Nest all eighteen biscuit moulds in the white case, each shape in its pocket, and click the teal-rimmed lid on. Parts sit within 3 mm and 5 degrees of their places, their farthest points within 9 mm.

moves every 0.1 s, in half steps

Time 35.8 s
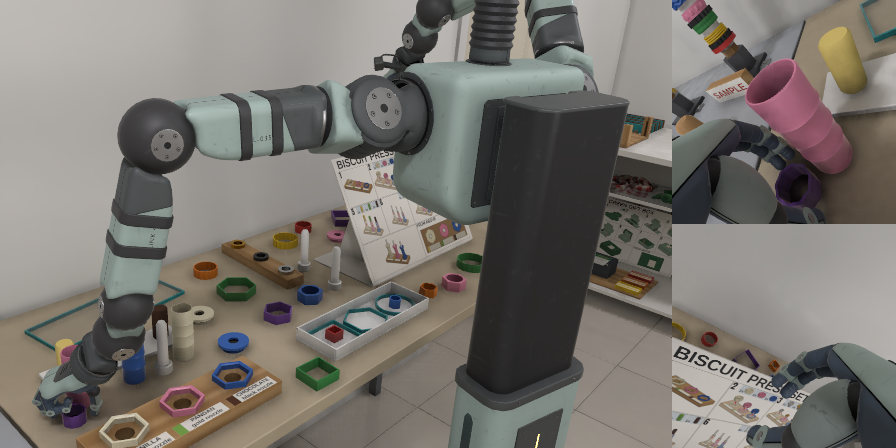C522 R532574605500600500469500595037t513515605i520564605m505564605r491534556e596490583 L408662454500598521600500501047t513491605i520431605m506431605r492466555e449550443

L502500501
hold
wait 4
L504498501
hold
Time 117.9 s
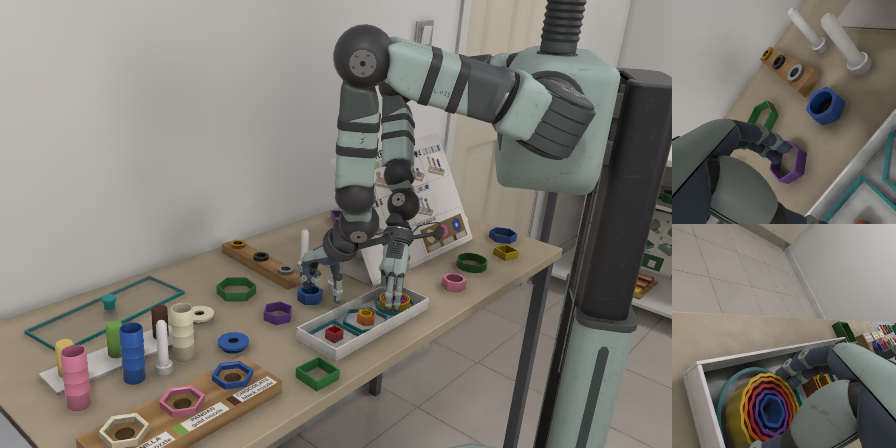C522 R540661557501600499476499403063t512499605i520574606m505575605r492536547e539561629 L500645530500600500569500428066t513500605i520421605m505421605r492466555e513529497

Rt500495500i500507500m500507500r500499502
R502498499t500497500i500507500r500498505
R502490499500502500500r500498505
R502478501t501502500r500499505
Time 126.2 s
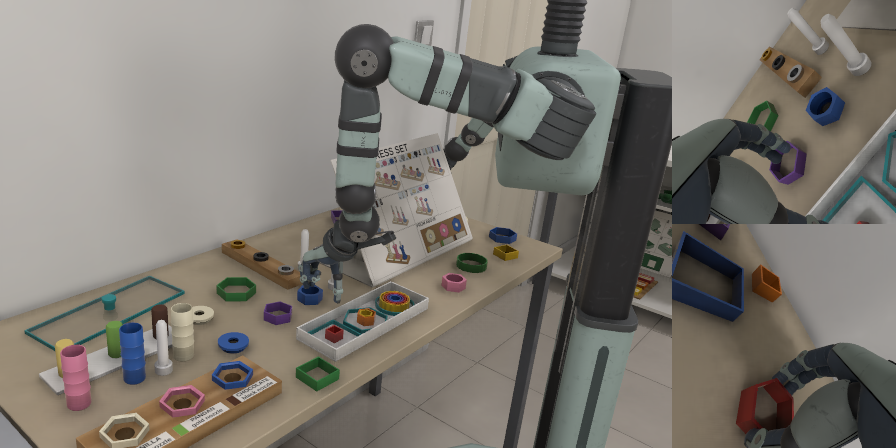C522 R570664713500600500409500541041t513512604i520566605m505565605r492534554e619560669 L500645530500600500569500428066t513500605i520421605m505421605r492466555e513529497

Ri499493500m500493499
Rr500500498
Rr500500498
R501496496 L499498496t500503500i500497500m500497500
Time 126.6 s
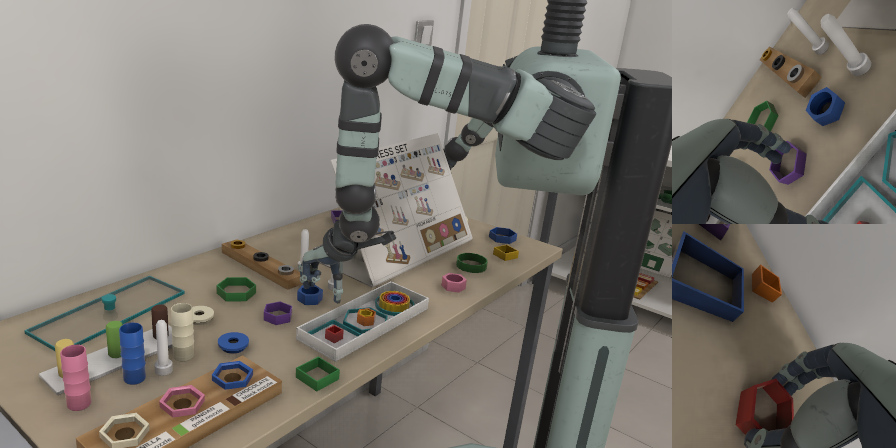C522 R570664713500600500409500541040t513512604i520565606m505565605r492534551e619560669 L500645530500600500569500428066t513500605i520421605m505421605r492466555e513529497

R502488499r500500498 L485488488500498500500t500506500i500494500m500494500
R502478499 L465474478t500509499i500494500m500491500
R501456496500496500500r500500498 L447462467500494500500i500494500
R500436494500492500500 L436456460500492500500
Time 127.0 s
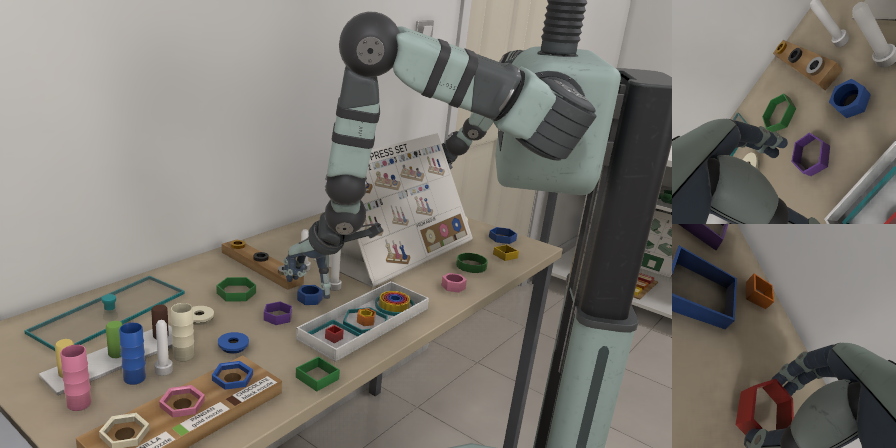C522 R570659714500600500409500540040t513512604i520565606m505565605r492534550e617555670 L493640526500600499571500430081t513508604i520414605m505413606r492466555e514525494

R498410493500486500500 L436456460502492501500
R495392488500482500500r500501498 L442458463502494501500
R489384480500478500500 L456468471500496500500
R485386473500478500500 L468478479500496500500
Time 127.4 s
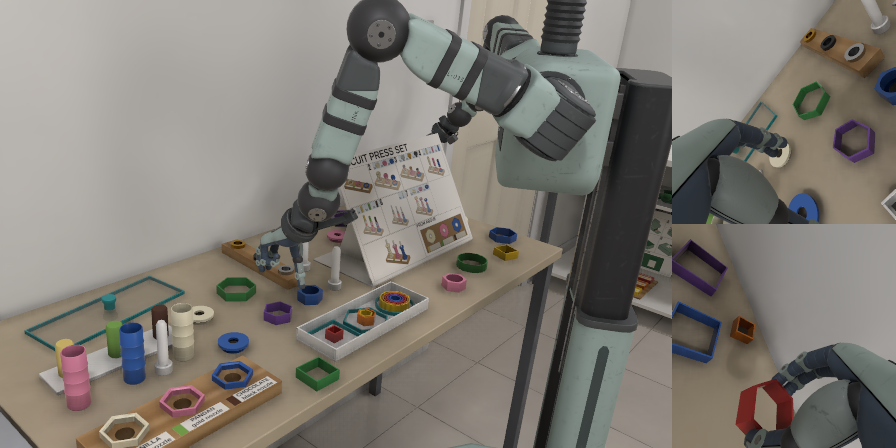C522 R569638712500600500404500529040t513512604i520565606m505565605r492535548e605534670 L481632519500600500574500433081t512509604i520413605m505412605r492466555e517519489

R477392463500476500500 L484488490
R467398454499472502500r500501500
R457408443499470502500
R452418433500470500500
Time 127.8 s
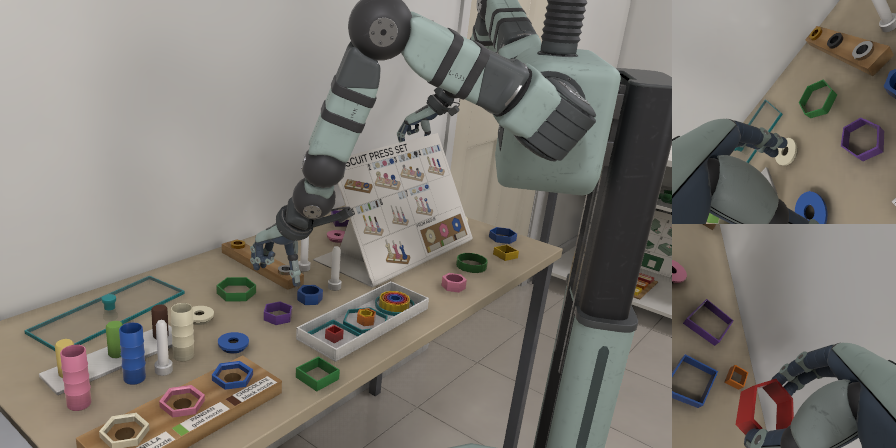C522 R560615701499600500400499508040t513512604i520565606m505565605r492536547e597516663 L479630518500600500575500434081t512509604i520413605m505412605r492466555e517518488

R444428425500470500500
R439438419500468500500
R436448414500466500500
R436452414500466500500e465458460
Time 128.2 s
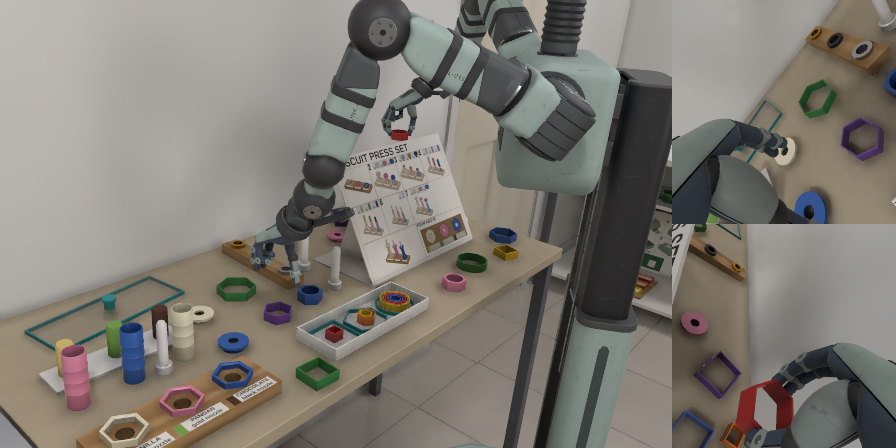C522 R547603685499600501401499484040t513512604i520565606m505565605r492536547e589504654 L479631518500600500575500434081t512509604i520413605m505412605r492466555e517518488

R436454414500468500500
R434454414499468502500
R435456412498468499500
R435456412500468500500
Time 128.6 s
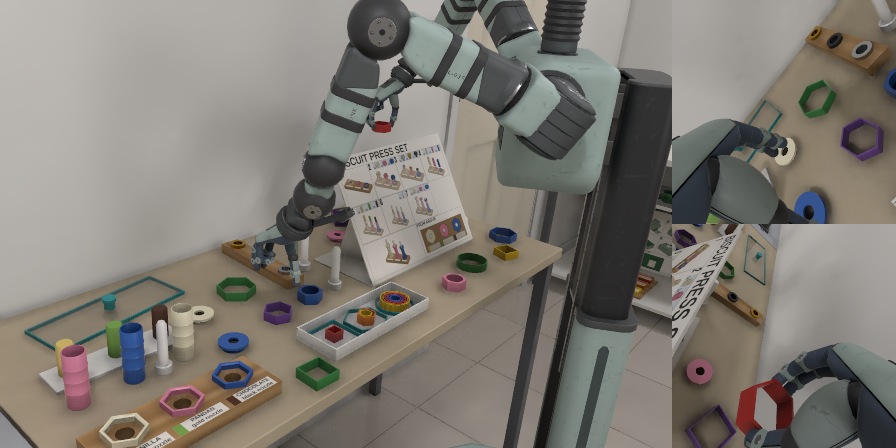C522 R533593667499600500408499462040t513512604i520565606m505565605r492536547e582496645 L479631518500600500575500434081t512509604i520413605m505412605r492466555e517518488

R437456410500468500500
R438460409499470502500
R443466404499472502500
R451474398499472502500
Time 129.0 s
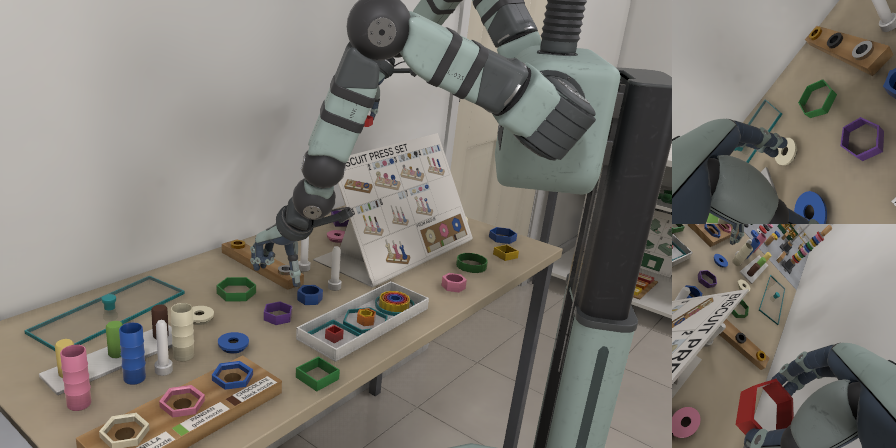C522 R520586648498600500418499443040t513512604i520565606m505565605r492536547e576491634 L479631518500600500575500434081t512509604i520413605m505412605r492466555e517518488

R461484392500474500500
R468492388498476499500
R477504386498478499500
R488514385499482502500
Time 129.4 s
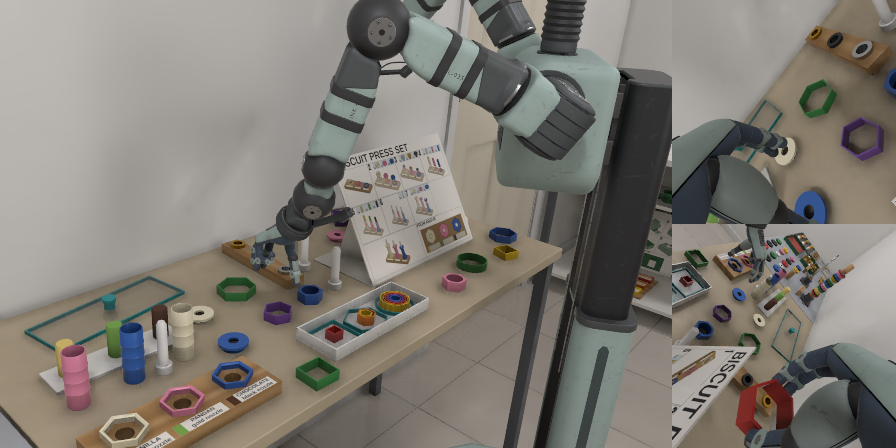C522 R513585627499600499428499431040t513512604i520565606m505565605r492536547e570488623 L479631518500600500575500434081t512509604i520413605m505412605r492466555e517518488

R500524386499486502500
R508530388499490502500
R513538392
R517542393
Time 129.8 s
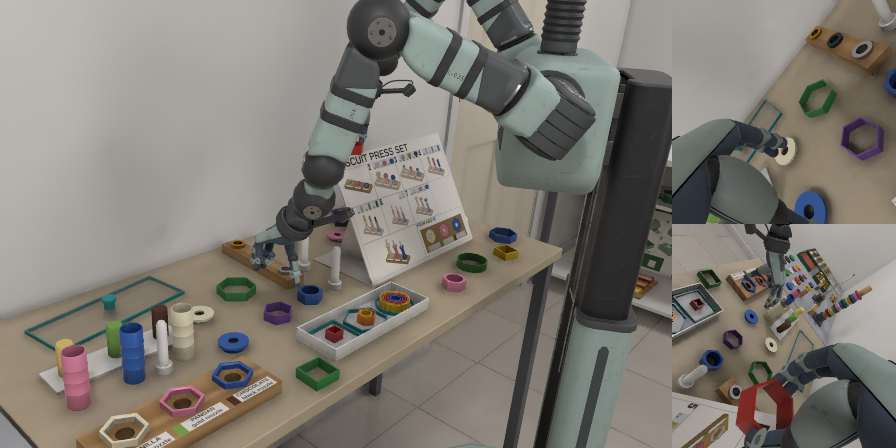C522 R514593601498600499433498425040t513512604i520565606m505565605r492536547e564488611 L479631518500600500575500434081t512509604i520413605m505412605r492466555e517518488

R521544394498500499500
R521542394
R521542394
R521544394500500500500e472524436
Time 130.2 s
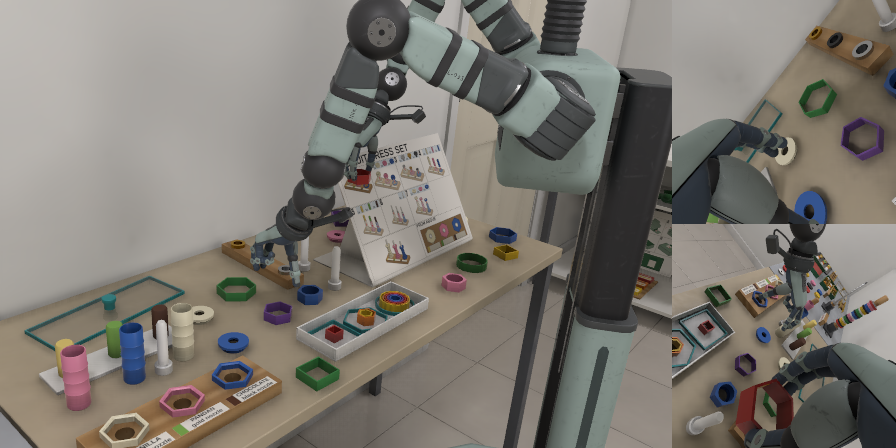C522 R517601581498600499433498425040t513512604i520565606m505565605r492536547e558491598 L479631518500600500575500434081t512509604i520413605m505412605r492466555e517518488

R521548394e472526459
R520552396e466532480
R518558403e455546490
R518566412e446562492
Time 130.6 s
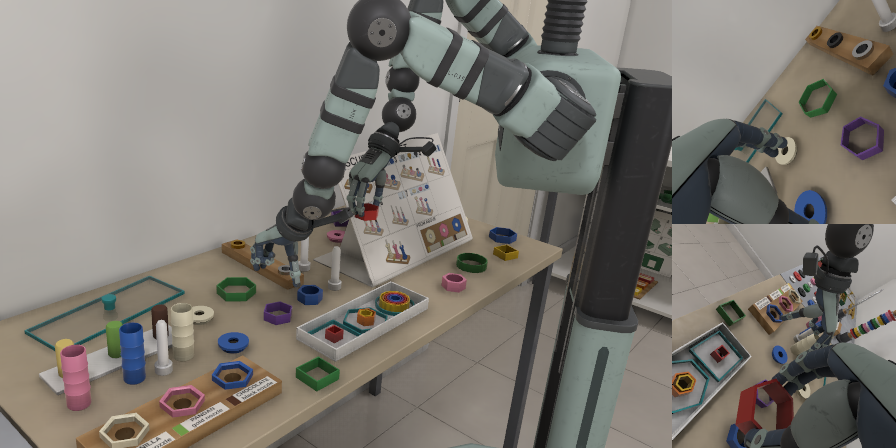C522 R521614557498600499434498425040t513512604i520565606m505565605r492536547e551498591 L479631518500600500575500434081t512509604i520413605m505412605r492466555e517518488

R516578419e437582495
R513588429e433600503 L502498501
R511598443e434620513
R510602457e443634526
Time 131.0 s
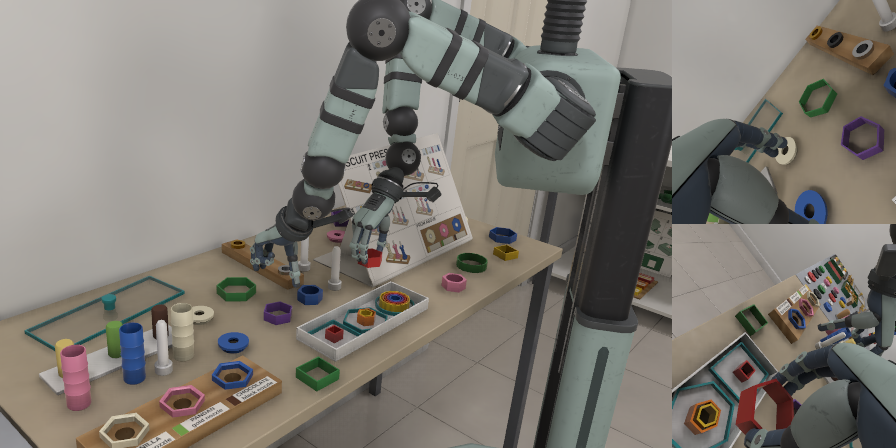C522 R524633543498600499434498425040t513512604i520565606m505565605r492536547e538518592 L479631517500600500575500434081t512509604i520413605m505412605r492466555e517518488

R507602473e458630524
R506596485e474618520
R504578493e486592515
R502554499e494564509
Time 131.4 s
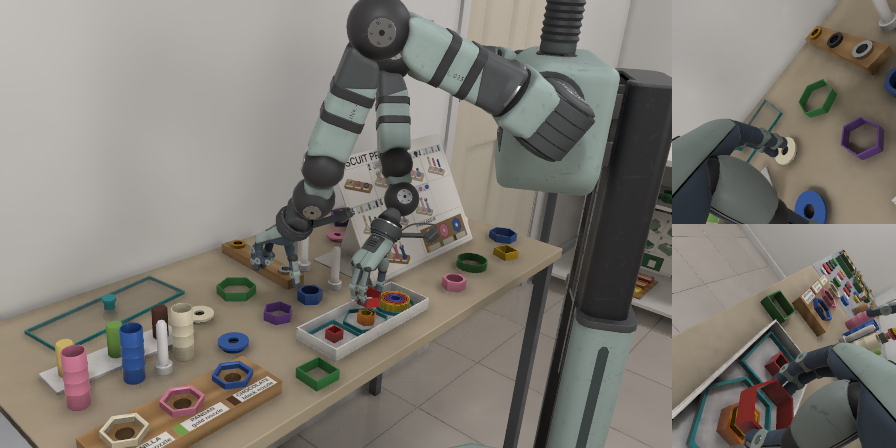C522 R524652539498600500434499425040t513512604i520565606m505565605r492536547e531542595 L479631518500600500575500434081t512509604i520413605m505412605r492466555e517518488

R502526501e498534506
R504510501498502499500e499512502
Re500500500
hold
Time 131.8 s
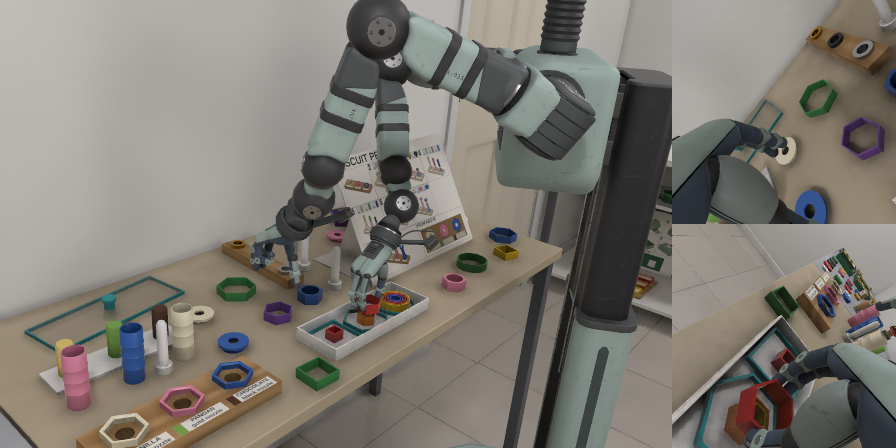C522 R524654539498600499433498426040t513512604i520565606m505565605r492536547e531546596 L479631517500600500575500434081t512509604i520413605m505412605r492466555e517518488

hold
R499500504499500502500
R498504506t500512499m500493498
R499506504
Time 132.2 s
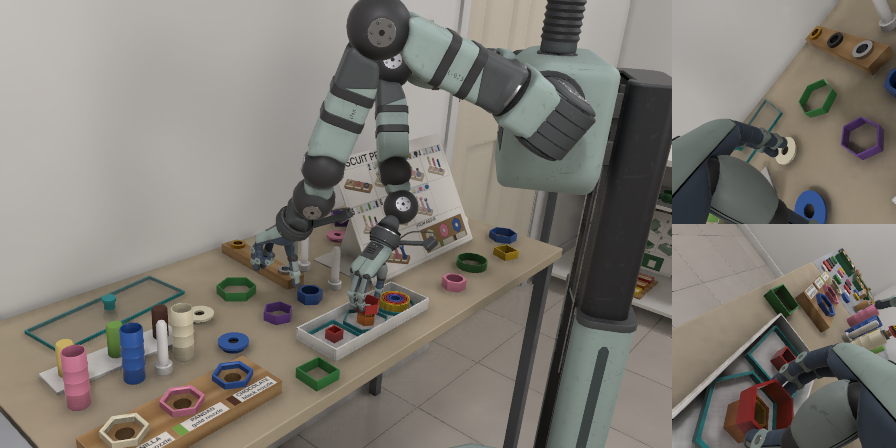C522 R524655540498600499433498426040t513512604i520565606m505564605r492536547e531547596 L479631517500600500575500434081t512509604i520413605m505412605r492466555e517518488

R501508502500502500500
R502516501
R502522501
R502522501
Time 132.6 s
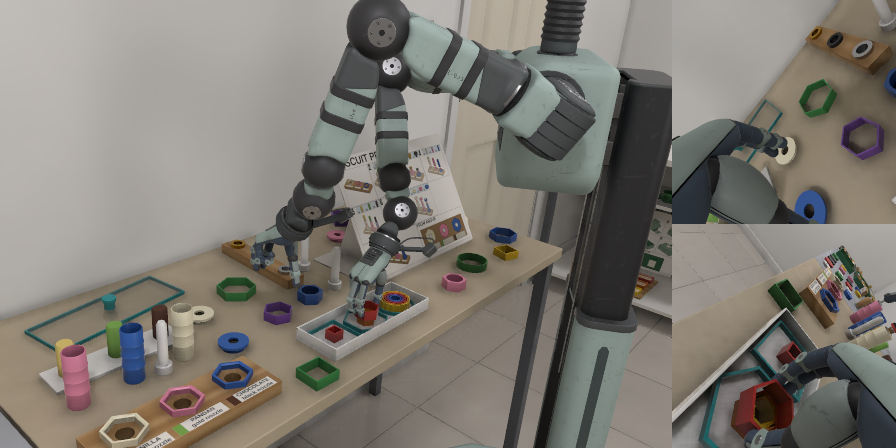C522 R524659540498600499433498426040t513512605i520564606m505564605r492536547e531550595 L479631517500600500575500434081t512509604i520413605m505412605r492466555e517518488

R502518501
R502512501
R502506501
hold
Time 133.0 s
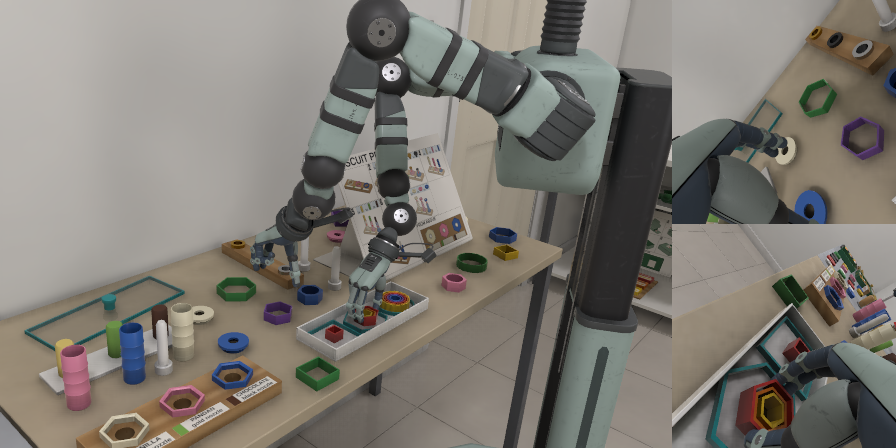C522 R524661540498600499433498426040t513512605i520564606m505564605r492536547e531553595 L479631517500600500575500434081t512509604i520413605m505412605r492466555e517518488

R503500503
hold
hold
R502498501
hold
hold
R501500502
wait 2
R501498502
hold
R500498500
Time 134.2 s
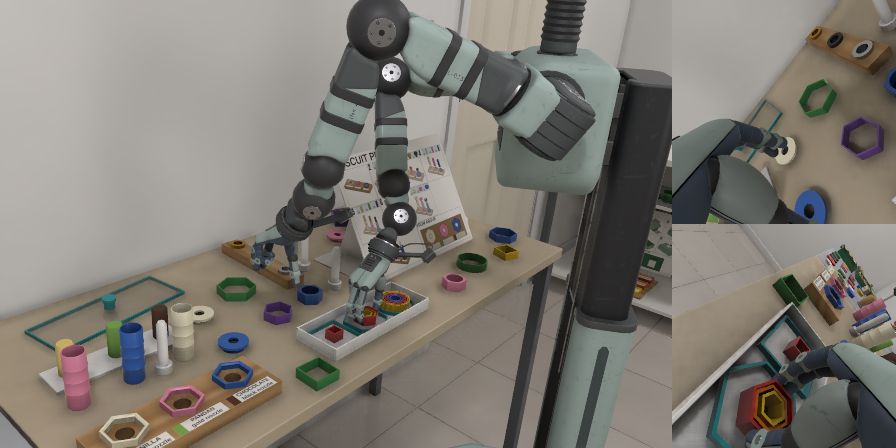C522 R524661540498600499433498426040t513512605i520564606m505564605r492536547e531553595 L479631517500600500575500434081t512509604i520413605m505412605r492466555e517518488

R497500495501500498500
R498500493
R501500496501500498500
hold
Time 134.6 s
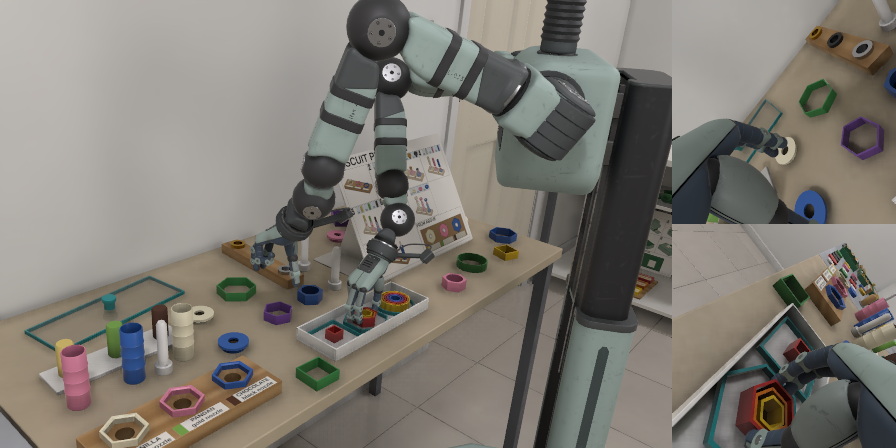C522 R523662539499600499433499426040t513512605i520564606m506564605r492536547e531553594 L479631517500600500575500434081t512509604i520413605m505412605r492466555e517518488

R501498502
hold
R505498505
hold
hold
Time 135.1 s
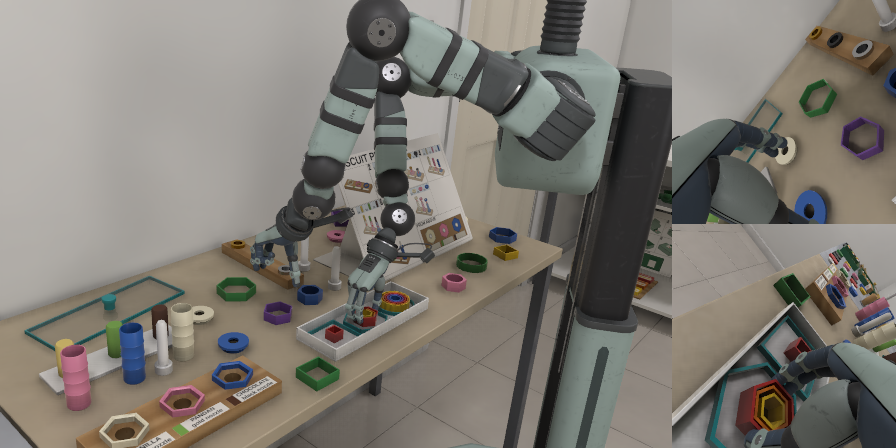C522 R523661540499600500433499426040t513512605i520564606m505564605r492536547e531553595 L479631517500600500575500434081t512509604i520413605m505412605r492466555e517518488

hold
R504500501t501506499i500497499m500497499
R504502501t500501500i500499500m500499500
Rt500499500i500501500m500501500
R501500502
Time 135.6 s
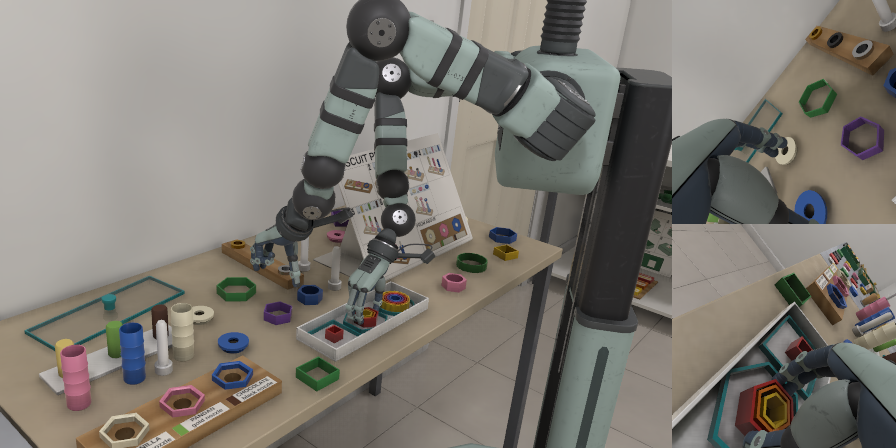C522 R524662540499600500433499426043t513510605i520565606m506565605r492536547e531553595 L479631517500600500575500434081t512509604i520413605m505412605r492466555e517518488

Rt500499500i500501500m500501500
Ri500502500m500501500
Rt500495500i500505500m500505500
R502496501i500507500m500506500r500499504
R502490501t500497500
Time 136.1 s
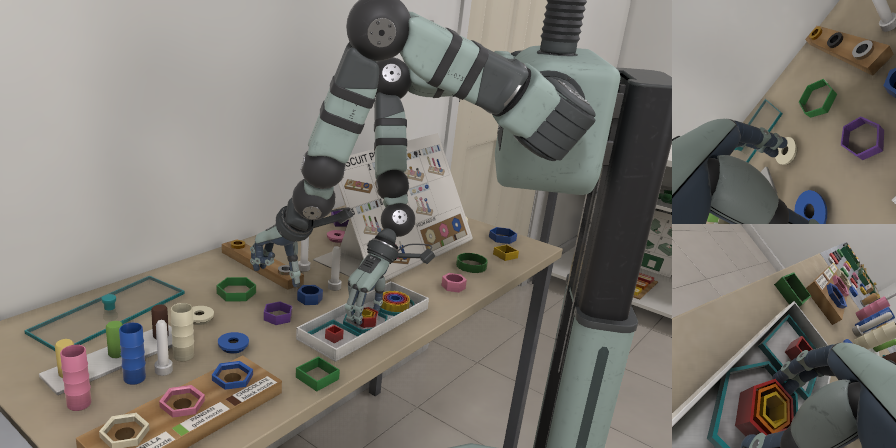C522 R523662540499600500433499426051t513506605i520570606m506570605r492535548e531553595 L479631517500600500575500434081t512509604i520413605m505412605r492466555e517518488

R502480501m500503500r500499505
R501466502t500501500r500499505
R501454502
R499438504498504499500e501450519
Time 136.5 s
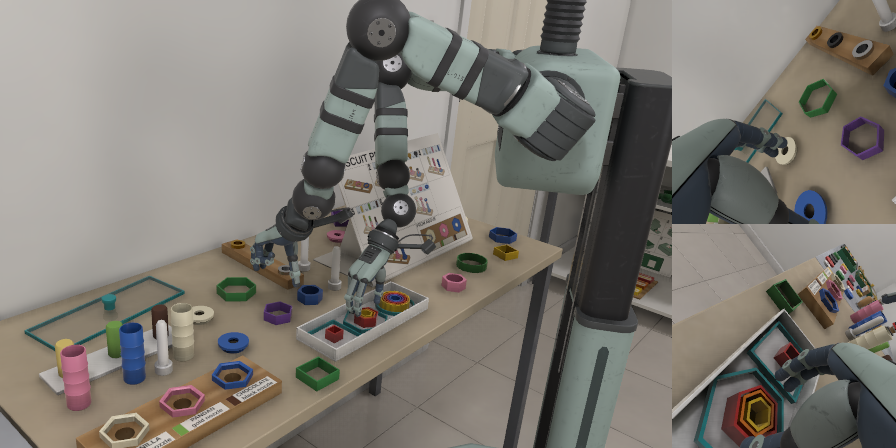C522 R523655540499600499433499426054t513506605i520573606m506572605r492534554e531547595 L479631517500600500575500434081t512509604i520413605m505412605r492466555e517518488

R495424511500510500500i500499500
R484410522500516500500
R470404535500520500500
R456410548500522500500
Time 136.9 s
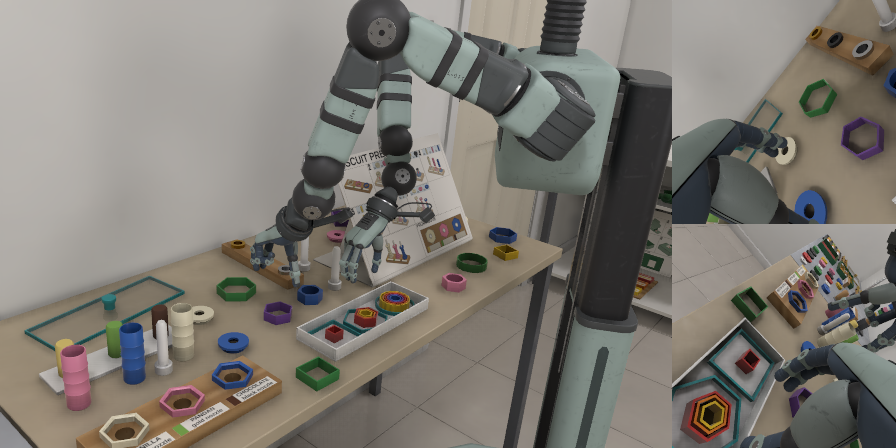C522 R519638544499600499425499434054t513506605i520572606m506572605r492534555e533531601 L479631517500600500575500434081t512509604i520413605m505412605r492466555e517518488

R444420560500524500500
R436432568501526498500
R431440572501528498500
R428450576500530500500
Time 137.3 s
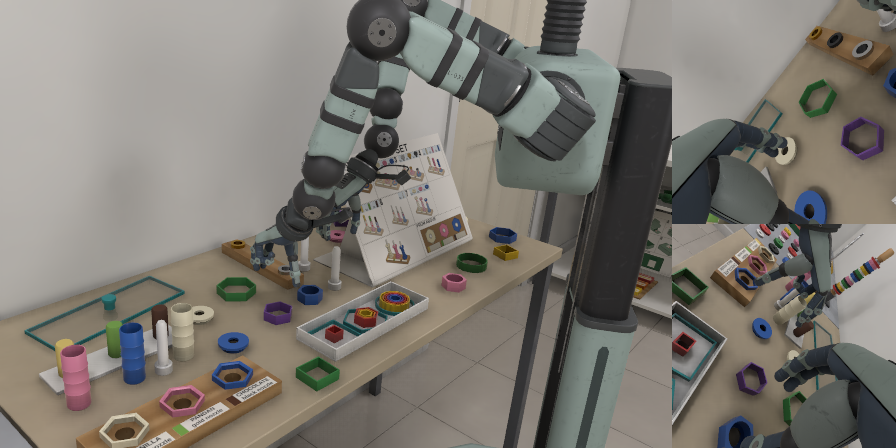C522 R506623557500600499414499449054t513506605i520572606m506572605r492534555e539517610 L479631518500600500575500434081t512509604i520413605m505412605r492466555e517518488

R427456578500530500500e520480543
R427462580502532501500e517488538
R429464584502534501500
R438468591500534500500
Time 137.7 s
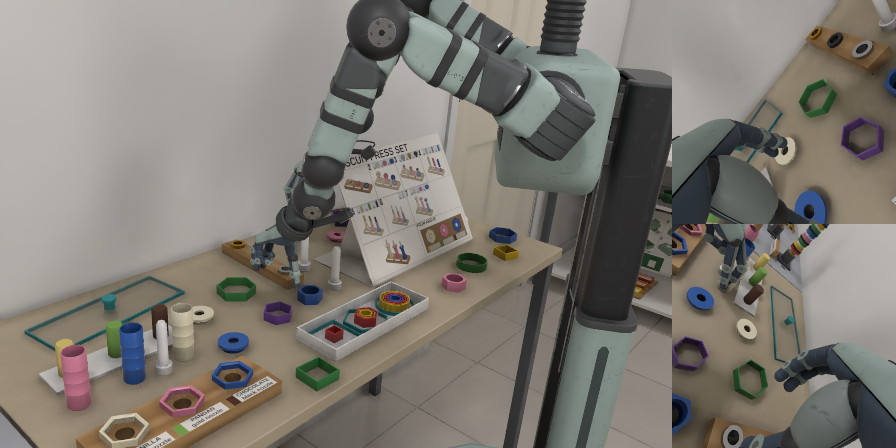C522 R490615574500600500405500470054t513506605i520572606m506572605r492534555e543513618 L479631518500600500575500434081t512509604i520413605m505412605r492466555e517518488

R447472597499534502500
R462478604499536502500
R476484610502538501500
R496492615500538500500
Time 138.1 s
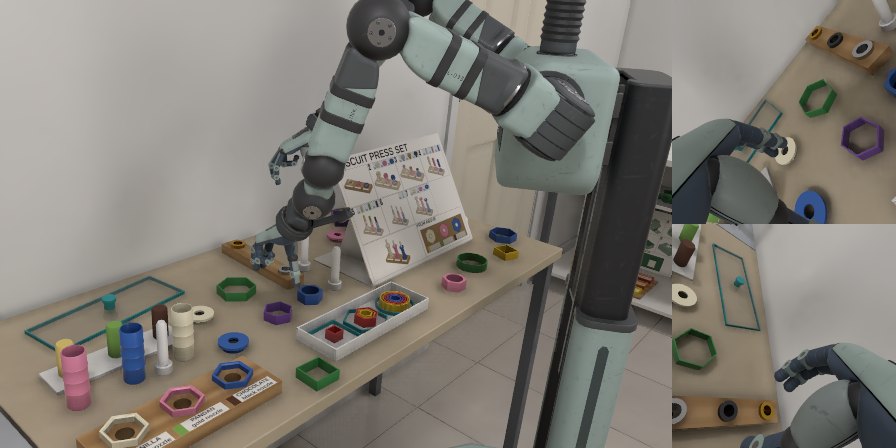C522 R482610595499600500400499496054t513506605i520572606m506572605r492534555e547512626 L479631518500600500575500434081t512509604i520413605m505412605r492466555e517518488

R510500615500538500500
R526508611500538500500
R537514607502538501500
R546518606502538501500e527512547
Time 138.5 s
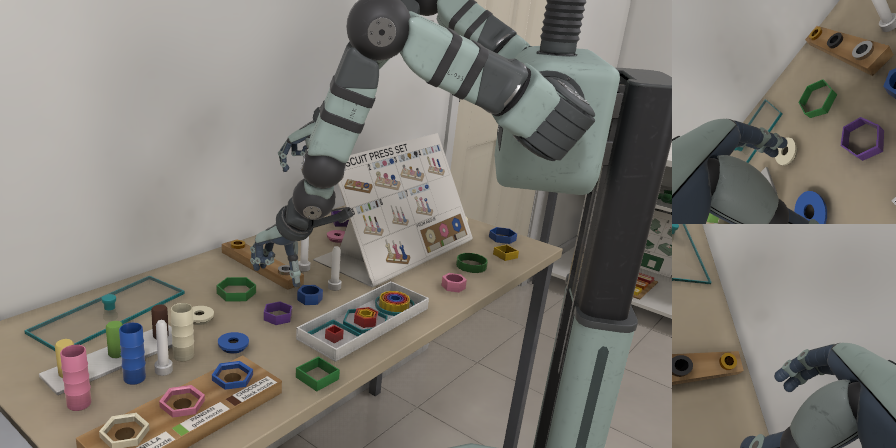C522 R486612619499600500403499524054t513506605i520572606m506572605r492534555e553512635 L479631518500600500575500434081t512509604i520413605m505412605r492466555e517518488

R551520603500538500500e529514547
R553520601500538500500e529514545
R551520601500538500500
R551522601500538500500
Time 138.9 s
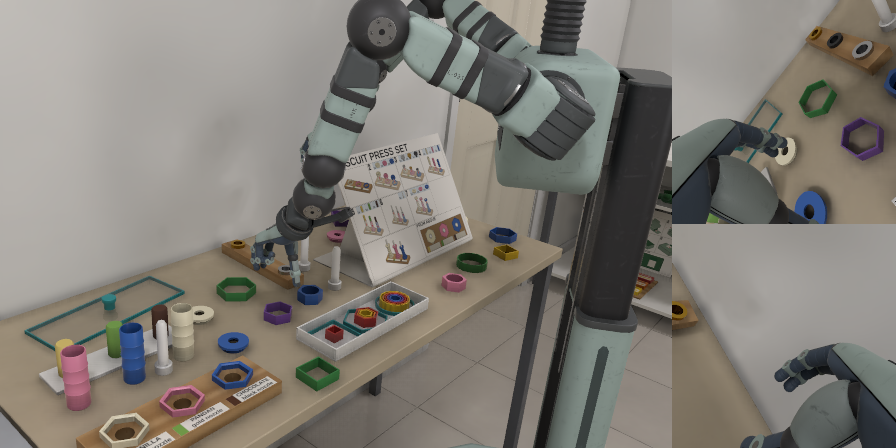C522 R496616641499600500413499549054t513506605i520572606m506572605r492534555e560514645 L479631518500600500575500434081t512509604i520413605m505412605r492466555e517518488

R553520601501538498500
R554520600501536498500
R552520599502534501500
R551520601502534501500
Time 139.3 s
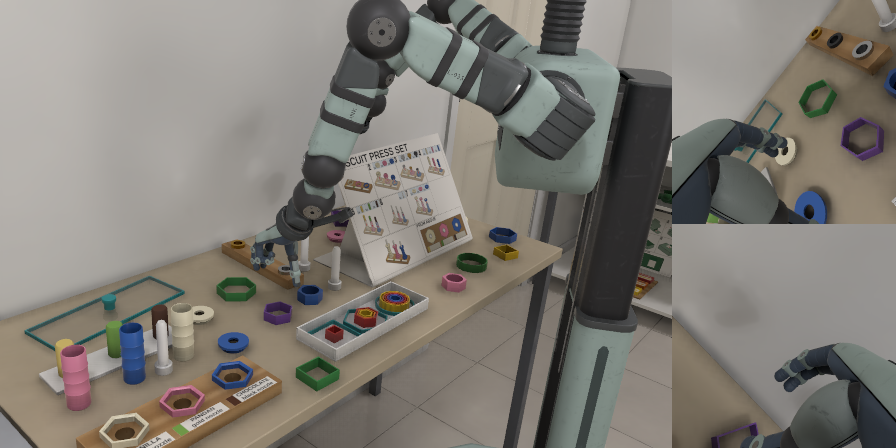C522 R507621662500600500429500571054t513506605i520572606m506572605r492534555e567517653 L479631518500600500575500434081t512509604i520413605m505412605r492466555e517518488

R551520601500534500500e534526534
R552522599500532500500
R554526600500530500500
R550534597500528500500
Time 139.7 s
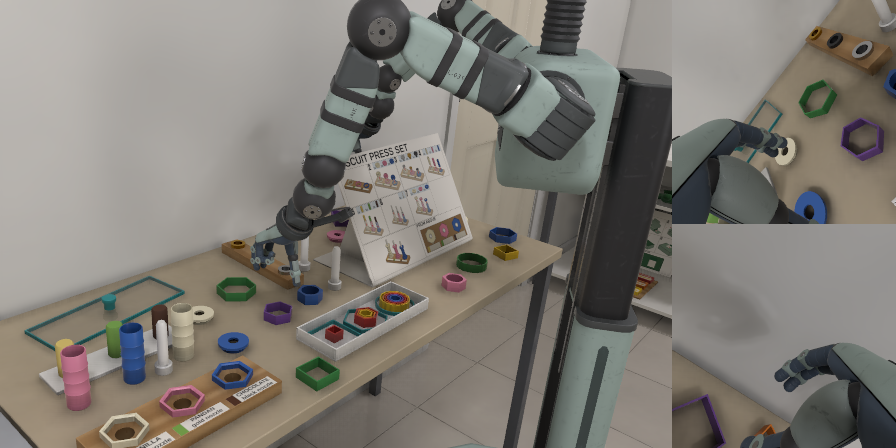C522 R518626683500600500448500585054t513506605i520572606m506572605r492534555e574523660 L479631518500600500575500434081t512509604i520413605m505412605r492466555e517518488

R548544592502526501500
R544558582502524501500
R540570573500524500500
R529582553500522500500
